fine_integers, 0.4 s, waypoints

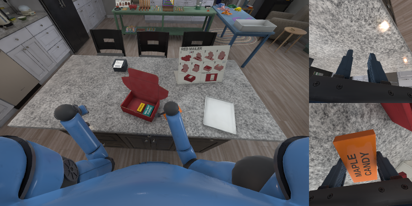R 469 -122 1115, 41 -17 -90, 83 49 28, 64. L 426 459 1177, 45 32 -84, -58 82 0, 34. Base. Head 0 55. Camera 102 0 1758, 57 0 -82, 0 -100 0
46865,-12166,111514,13909,22972,878,6430,42638,45892,117719,-7772,24570,2337,3446,0,0,0,15,9609

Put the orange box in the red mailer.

48664,2980,112497,10066,25617,974,6188,42660,45894,117711,-7769,24572,2327,3446,-3,12,2,18,9608
